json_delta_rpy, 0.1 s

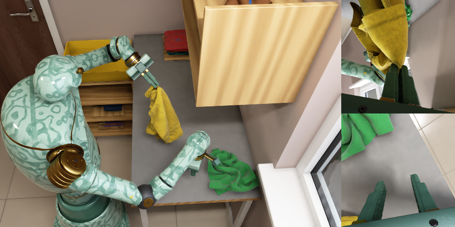R 535 -218 949, -1 0 -100, -55 -83 0, 40. L 445 68 1217, 51 -57 -65, 86 32 40, 3. Base. Camera 239 -844 2193, 18 60 -78, 96 -29 0

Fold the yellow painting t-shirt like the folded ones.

{"left": {"position": {"x": 1.3, "y": 5.0, "z": -6.5}, "rotation": {"roll": 0.3, "pitch": 1.1, "yaw": -0.5}, "grip": 0.00}}
